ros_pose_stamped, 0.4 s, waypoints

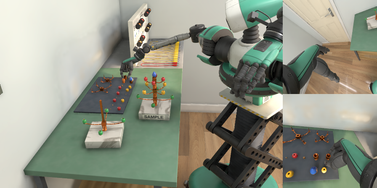R 333 -694 856, 41 23 -88, 51 -86 1, 16, tips 15 25 124, 15 69 126, 7 43 74, -10 40 66, -21 39 60. L 401 269 1187, 0 0 -100, -100 0 0, 96, tips 15 12 123, 21 -106 124, 4 -106 125, -13 -107 122, -28 -104 102. Base. Camera 995 698 1537, -43 -77 -47, -86 51 -6
right_pose: {position: {x: 0.3330, y: -0.6941, z: 0.8557}, orientation: {x: -0.936, y: -0.256, z: -0.235, w: 0.059}}
right_gripper: {position: 0.0159}
right_thumb: {thumb_x: 0.0151, thumb_y: 0.0251, thumb_z: 0.1244}
right_index: {index_x: 0.0147, index_y: 0.0690, index_z: 0.1257}
right_middle: {middle_x: 0.0066, middle_y: 0.0431, middle_z: 0.0737}
right_ring: {ring_x: -0.0101, ring_y: 0.0400, ring_z: 0.0660}
right_little: {little_x: -0.0212, little_y: 0.0387, little_z: 0.0600}
left_pose: {position: {x: 0.4005, y: 0.2687, z: 1.1871}, orientation: {x: -0.707, y: 0.707, z: 0.000, w: 0.000}}
left_gripper: {position: 0.0960}
left_thumb: {thumb_x: 0.0151, thumb_y: 0.0120, thumb_z: 0.1231}
left_index: {index_x: 0.0211, index_y: -0.1057, index_z: 0.1242}
left_middle: {middle_x: 0.0040, middle_y: -0.1062, middle_z: 0.1253}
left_ring: {ring_x: -0.0125, ring_y: -0.1069, ring_z: 0.1215}
left_little: {little_x: -0.0281, little_y: -0.1044, little_z: 0.1022}
base: {forward: 0.0000, left: 0.0000, turn_left: 0.000}

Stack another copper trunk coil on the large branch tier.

right_pose: {position: {x: 0.3331, y: -0.6942, z: 0.8543}, orientation: {x: -0.936, y: -0.256, z: -0.235, w: 0.059}}
right_gripper: {position: 0.0039}
right_thumb: {thumb_x: 0.0152, thumb_y: 0.0325, thumb_z: 0.1245}
right_index: {index_x: 0.0165, index_y: 0.0571, index_z: 0.1259}
right_middle: {middle_x: 0.0065, middle_y: 0.0430, middle_z: 0.0734}
right_ring: {ring_x: -0.0102, ring_y: 0.0402, ring_z: 0.0654}
right_little: {little_x: -0.0209, little_y: 0.0386, little_z: 0.0600}
left_pose: {position: {x: 0.4007, y: 0.2687, z: 1.1870}, orientation: {x: -0.707, y: 0.707, z: 0.000, w: 0.000}}
